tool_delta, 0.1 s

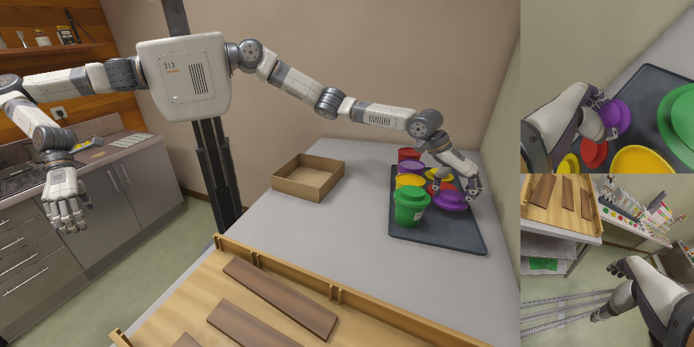R -534 349 513, 0 100 -1, 38 0 -92, 91, tips 15 -6 125, 21 100 126, 4 99 126, -13 100 122, -28 99 105. L 505 448 569, 0 100 0, -73 0 68, 49, tips 16 -16 124, 21 -79 126, 3 -80 125, -12 -75 122, -27 -78 109. Base. Camera 512, -6 48 88, 99 13 0

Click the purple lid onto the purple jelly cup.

R500499500500500500499t500500500m500500500r500500500l500500500 L493510448500500500485t499494499i500506499m501504499r500503500l500502500 B500500500
